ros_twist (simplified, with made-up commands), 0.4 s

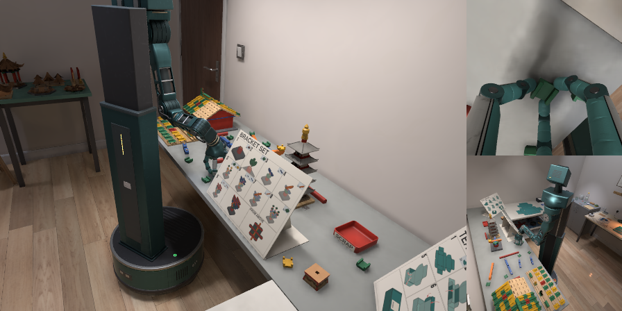R 23 -368 22, 0 0 -100, -85 52 0, 31, tips 0 -22 152, 21 12 152, -21 12 153. Base. Camera -997 -1025 729, 78 43 -45, 51 -86 5

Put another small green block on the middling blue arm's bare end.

twist: {linear: {x: 0.060, y: -0.042, z: 0.120}, angular: {x: 0.02, y: 0.00, z: -0.02}}
gripper: {position: 0.016}
thumb: {thumb_x: 0.000, thumb_y: 0.000, thumb_z: 0.000}
index: {index_x: 0.000, index_y: 0.000, index_z: 0.000}
middle: {middle_x: 0.000, middle_y: 0.000, middle_z: 0.000}
cmd_vel: {linear: {x: 0.000, y: 0.000}, angular: {z: 0.000}}
